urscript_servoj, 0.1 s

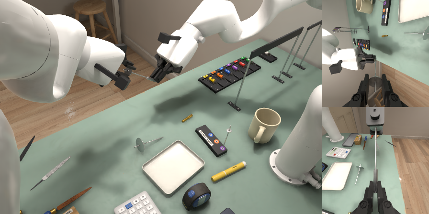R joints 105 -44 -96 133 18 41 -102, 488 -139 176, -7 82 -57, 100 9 0, 8. L joints 101 -5 -72 127 61 41 165, 477 -8 254, 6 -76 -64, 2 65 -76, 25. Camera -14 264 668, 54 -45 -71, -61 -79 4
servoj([1.8384, -0.7658, -1.6675, 2.3148, 0.3081, 0.7204, -1.7744]) # right
rq_move(233) # right
servoj([1.7618, -0.0946, -1.2594, 2.2244, 1.0660, 0.7218, 2.8742]) # left
rq_move(182) # left

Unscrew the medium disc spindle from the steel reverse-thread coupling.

rq_move(254) # right
servoj([1.7653, -0.0899, -1.2655, 2.2206, 1.0635, 0.7298, 2.8273]) # left
rq_move(255) # left
